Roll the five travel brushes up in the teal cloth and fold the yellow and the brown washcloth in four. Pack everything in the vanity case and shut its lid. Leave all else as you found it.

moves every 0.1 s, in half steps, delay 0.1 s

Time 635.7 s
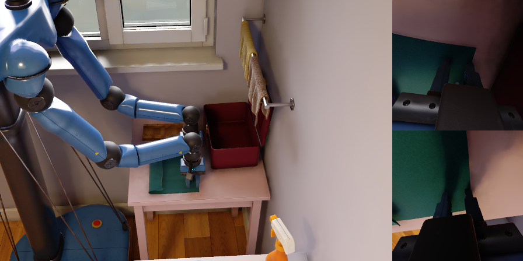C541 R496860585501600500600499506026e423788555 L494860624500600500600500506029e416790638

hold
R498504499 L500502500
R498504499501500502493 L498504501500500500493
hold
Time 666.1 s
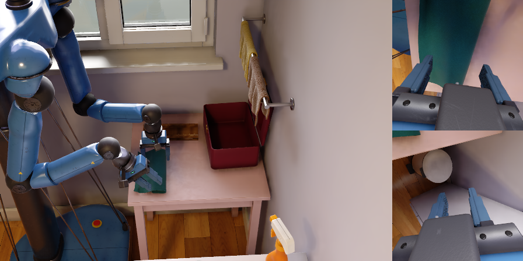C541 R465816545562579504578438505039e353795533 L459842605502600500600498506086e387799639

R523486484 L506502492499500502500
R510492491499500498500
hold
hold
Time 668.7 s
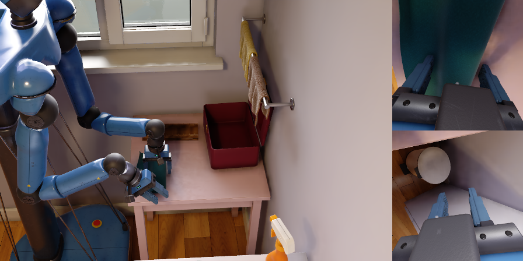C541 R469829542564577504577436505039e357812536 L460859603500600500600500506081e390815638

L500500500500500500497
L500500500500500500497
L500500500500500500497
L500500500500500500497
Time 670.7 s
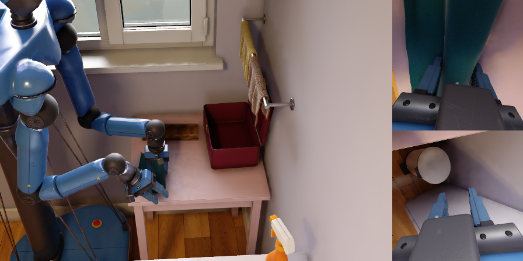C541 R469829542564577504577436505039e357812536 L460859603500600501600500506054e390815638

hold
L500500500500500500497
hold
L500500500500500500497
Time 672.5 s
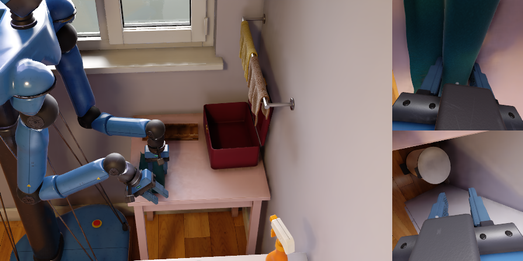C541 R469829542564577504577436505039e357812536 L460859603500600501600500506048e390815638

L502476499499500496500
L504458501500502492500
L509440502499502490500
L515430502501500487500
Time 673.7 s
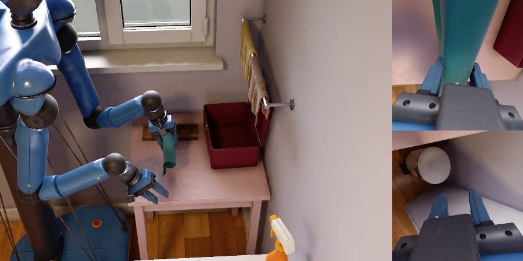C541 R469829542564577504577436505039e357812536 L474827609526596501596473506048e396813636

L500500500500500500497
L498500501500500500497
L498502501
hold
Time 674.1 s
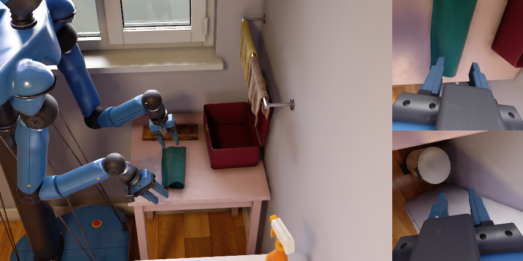C541 R469829542564577504577436505039e357812536 L474826609527596502596473506046e397813636

hold
L500500500500500500497
hold
L500500500500500500497
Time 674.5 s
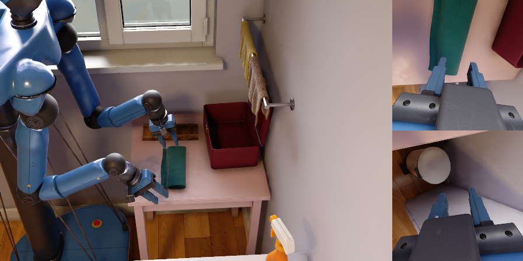C541 R469829542564577504577436505039e357812536 L474827609527596502596473506040e397813636

hold
L500498500500500500497
hold
L500500500500500500497
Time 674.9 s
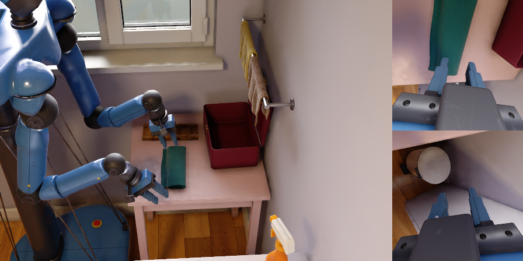C541 R469829542564577504577436505039e357812536 L474827609526596502596473506034e397813636

hold
L500500500500500500497
hold
L500498500500500500497
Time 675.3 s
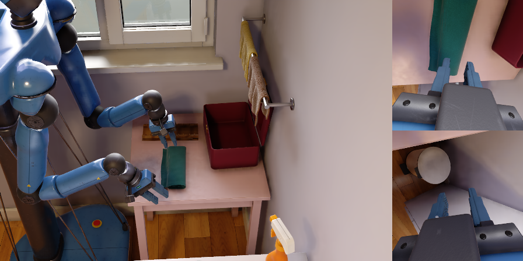C541 R469829542564577504577436505039e357812536 L474827609526596502596473506028e397813636

hold
L498500501500500500497
hold
L500500500500500500497
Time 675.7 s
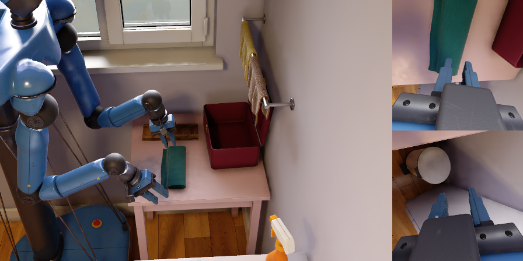C541 R469829542564577504577436505039e357812536 L474827610526596502596474506022e397813636

hold
L500500500500500500497
hold
L500498500500500500497
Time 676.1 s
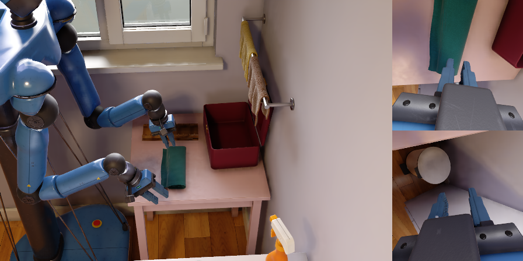C541 R469829542564577504577436505039e357812536 L474827610526596502596474506016e397813636

hold
L500500500500500500497
hold
L500500500500500500497
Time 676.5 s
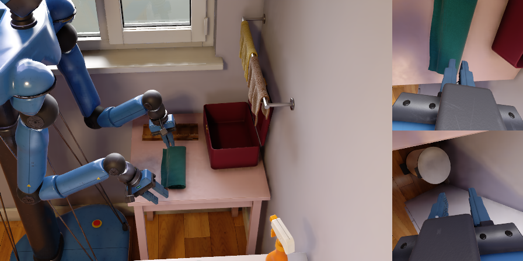C541 R469829542564577504577436505039e357812536 L474827610526596502596474506009e397813636

hold
R499500502 L500500500500500500518
R497504511 L504500501
R492510525501500502493 L509500504500500500534
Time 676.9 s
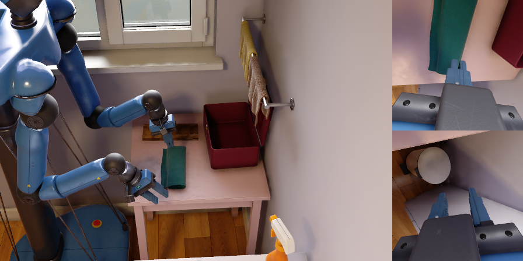C541 R469829542564577504577436505039e357812536 L474827610526596502596474506003e397813636

R487516543500500506500 L514500507
R484522556500500508486 L519502507499500498536
R486524564500500506500 L523502508
R489526567500500506481 L523500508502500499513
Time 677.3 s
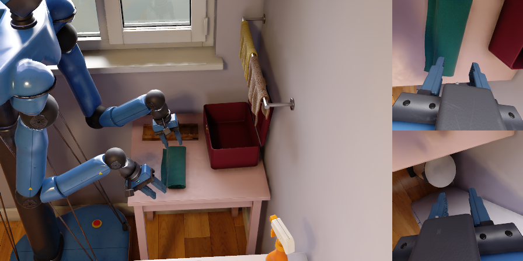C541 R466833553561579504579439505033e357812531 L478827611527596501596473506053e399812636

R491526569500500506500 L520500507
R496524569500500506495 L519502507500500500505
R496522569500500508500 L517502508
R496522569500498508495 L514502507498500501506
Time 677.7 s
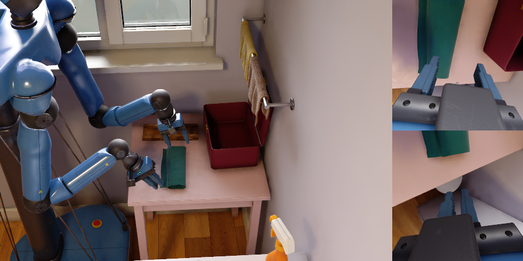C541 R465839568557582503582443505015e364814527 L482828613527596502596473506064e402812635

R496522569500498506500 L514502507
R498522569502500506497 L517502508501500502505
R498524569502500506500 L516502506
R500526568500500506500 L516504506500500500508
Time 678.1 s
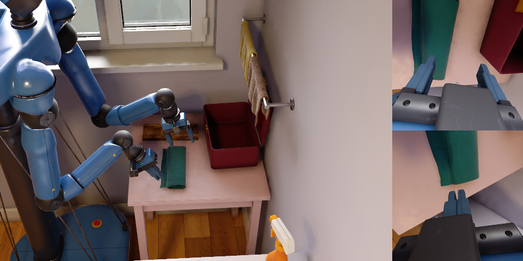C541 R464844583553585503585447505004e374815530 L486828614526597502596474506075e404811635

R503526567 L516506506501500502500
R507528566501498502495 L518508506499500504508
R508528562 L518508506
R510526553501500502500 L516508506501500502503
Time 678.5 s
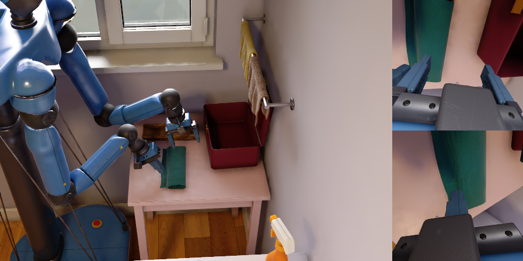C541 R466850598551586503586449506000e382816538 L490830615524597501597476506091e408810635

R508518539 L509506504501500502500
R505510526 L505504503
R501504510
R501500502 L500500500
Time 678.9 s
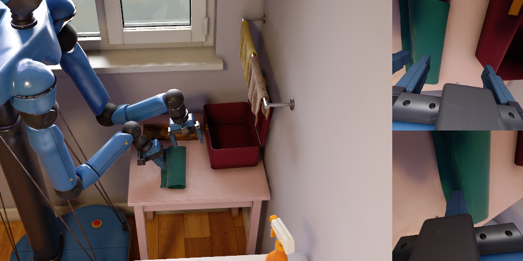C541 R467854606550586502586450506000e387816543 L492831616523597501597477506094e409809635

hold
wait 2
R500504500
R499508498
R498508499501500502500
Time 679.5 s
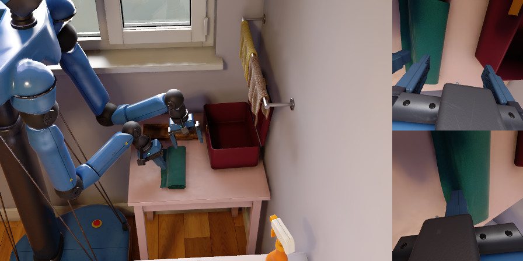C541 R467855606550586503586450506000e387815543 L492831616523597501597477506094e409809635

R498508501
R500508500
R500508500
R500506500
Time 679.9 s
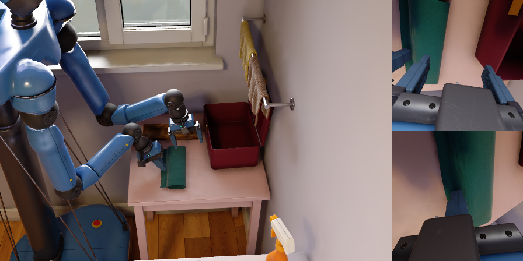C541 R467857606549587503587450505000e387816543 L492831616523597501597477506094e409809635

R498506501
R498508501
R498508501
R499508498
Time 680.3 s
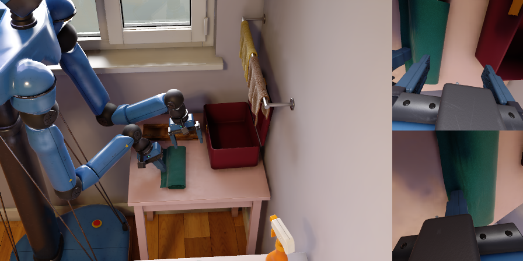C541 R467858606550587503587450505000e387816543 L492831616523597501597477506094e409809635

R499510498
R500500500
hold
hold
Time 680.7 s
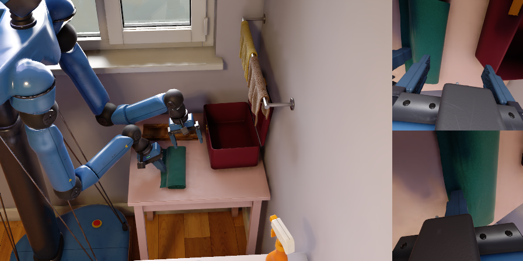C541 R467858606550587503586450505000e387816543 L492831616523597501597477506094e409809635

hold
hold
hold
hold
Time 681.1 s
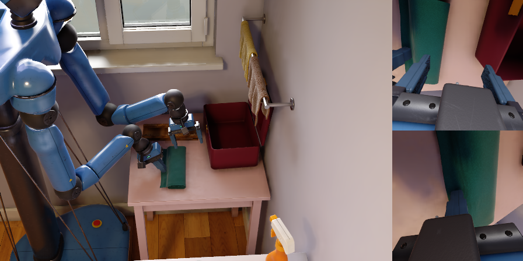C541 R467858606550587503587450505000e387816543 L492831616523597501597477506094e409809635

R499502498502500499500
R498504499501500498500
R494506500499500496500
R489508499499500496500
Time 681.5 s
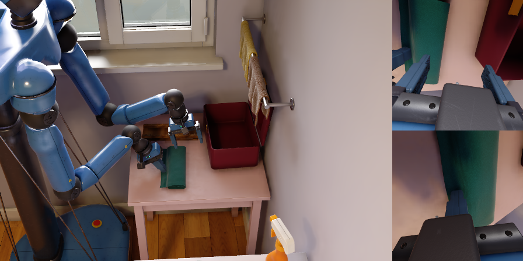C541 R467858606551586504586449505000e386816542 L492831616523597501597477506094e409809635

R487508497501500496500
R487510497501500496500
R487512497499500496500
R484514496499500496500
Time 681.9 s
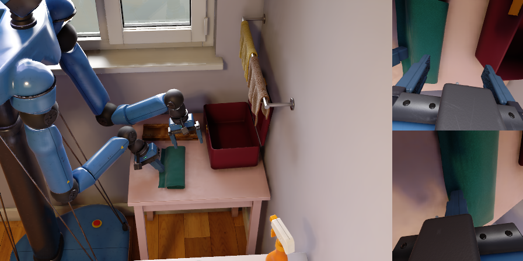C541 R465858606555583504583445505000e384816540 L492831616523597501597477506094e409809635

R484516496499500496500
R484518496499500498500
R484518496499500498500
R482520494499500498500
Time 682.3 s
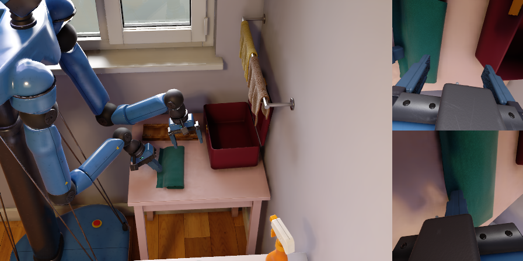C541 R462858606559580504580440505000e382816538 L492831616523597501597477506094e409809635

R482520494500500500500
R484522494500500500500
R484522494499500498500
R482524494
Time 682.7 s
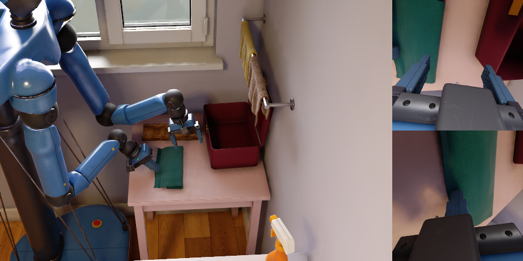C541 R460858606563577505577436504000e381816535 L491831616523597501597477506094e409809635

R482524494498502501500
R481526493498502501500
R481526493500500500500
R481528493
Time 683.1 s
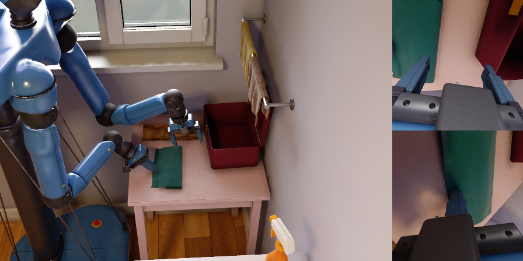C541 R457858606567574505574432504000e380816533 L491831616523597501597477506094e409809635

R486528493499500504500
R488528493
hold
hold
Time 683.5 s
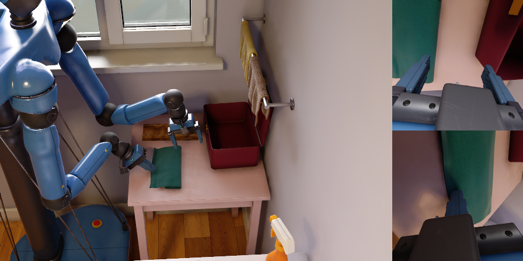C541 R456858606569572505572430504000e379816531 L491831616523597501597477506094e409809635

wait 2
L496504499501500502500
R494526493 L489510497499500504500
L478518494500502508500
R496524493 L469526492501502510496
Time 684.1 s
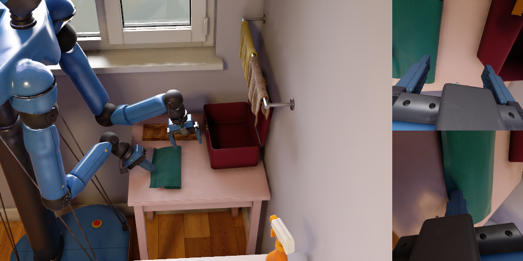C541 R456858606569572505572431504000e379816531 L490832616522598501597478506094e409809635

R496522493 L467532492499502511500
L469534492499502513494
L470536489499502513500
L473536491499502513500
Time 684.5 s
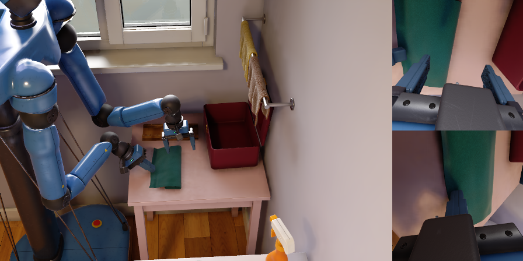C541 R456858606569572505572431504000e379816531 L483838614513599501599487505088e405811636

L473538491499502513500
L475542490499502513496
L481542491499502511500
L486542493498500509500
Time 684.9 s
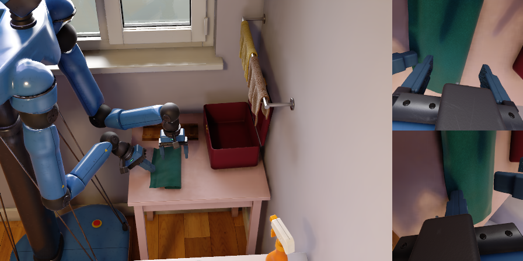C541 R456858606569573505572431504000e379816531 L477847612504600501600496503084e402812636

L491542498
L498542501
L500532500
L500520500
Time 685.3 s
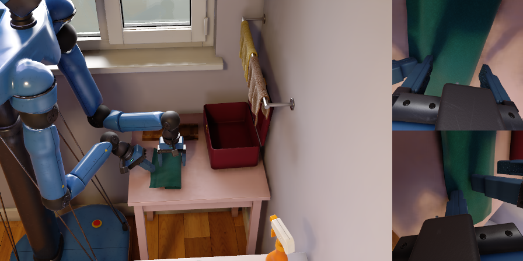C541 R456858606569573505573431504000e379816531 L474856611500600500600500503084e400812637

L502508499
hold
hold
hold
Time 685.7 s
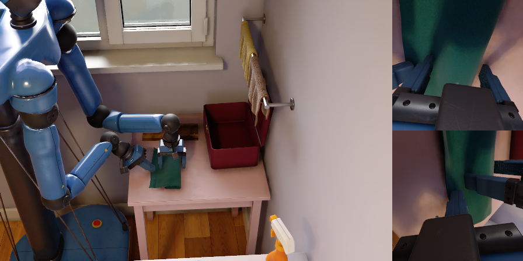C541 R456858606569573505573431504000e379816531 L474859611500600500600500503084e400812637

hold
hold
L502502499
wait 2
L502500499
hold
R497520495 L502500499501500502496
hold
R498518494 L502500501500502500492
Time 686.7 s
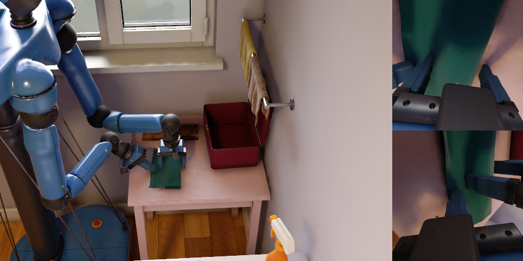C541 R456858606568573505573431504000e379816532 L475859611500600500600500503084e400812637

R498516494
L500502500500500500488
L502502499
hold
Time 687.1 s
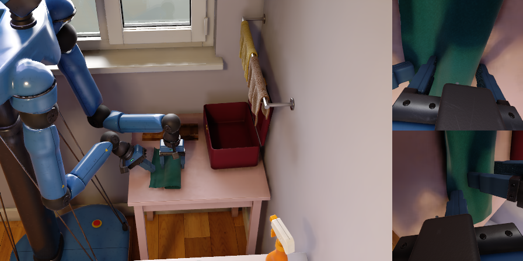C541 R456858606568573505573432504000e379816532 L475859611500600500600500502072e400812637

hold
L502500499500500500495
hold
L502500499500500500496
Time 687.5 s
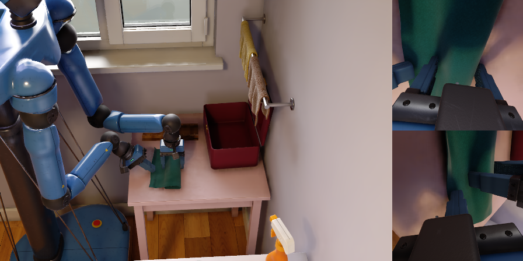C541 R456858606568573505573432504000e379816532 L475859611500600500600500502067e401812637

hold
L504502501500500500496
L506502500
L506500500500500500496
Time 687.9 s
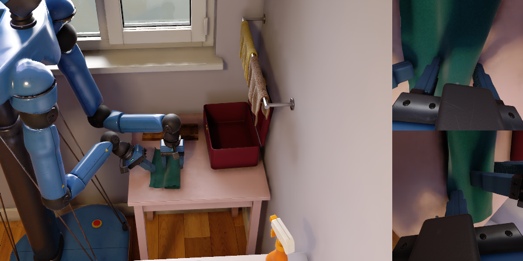C541 R456858606568573505573432504000e379816532 L475859611500600500600500502060e401812637

hold
L506500500500500500495
hold
L508500500500500500495
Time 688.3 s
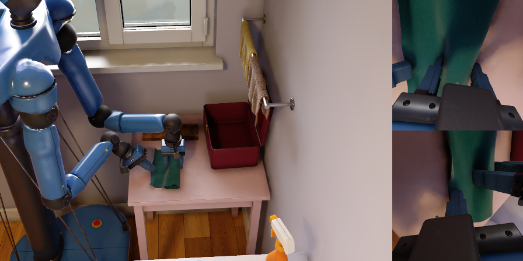C541 R456858606568573505573432504000e379816532 L476859611499600500600501502052e402812636

L510502499
L511500501
hold
L508500500
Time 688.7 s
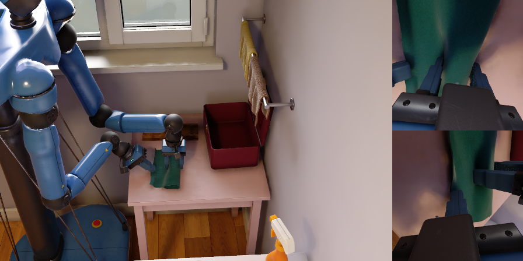C541 R456858606568573505573432504000e379816532 L476859611498600500600502502049e403811636

hold
hold
L506500500501498496490
L506500500501498496490
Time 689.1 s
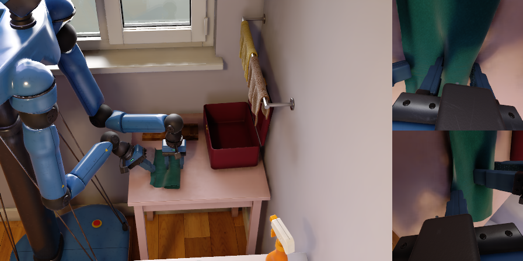C541 R456858606568573505573432504000e379816532 L476859611498600500600502502049e403811636

L504500501501500496490
L502500499501500496500
L502502499
L502502499
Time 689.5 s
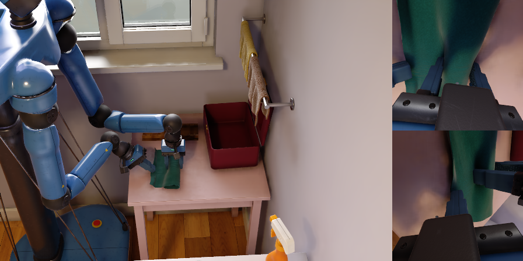C541 R456858606568573505573432504000e379816532 L476859611500600500600500502048e401812636

hold
hold
hold
L500502500
